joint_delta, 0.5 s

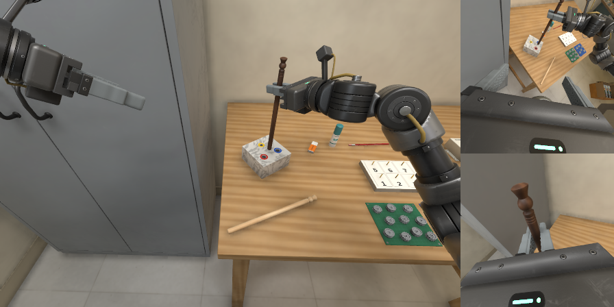R joints 65 17 -39 95 -50 -31 -105, 687 16 292, 65 72 -26, 74 -67 0, 13. L joints 123 71 -70 138 -68 20 -35, 422 265 384, 55 -55 -63, -58 -79 18, 110. Torso joints 641. Camera 131 18 562, 71 15 -68, 21 -98 0

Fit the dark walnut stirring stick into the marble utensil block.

R492523504445525560445488
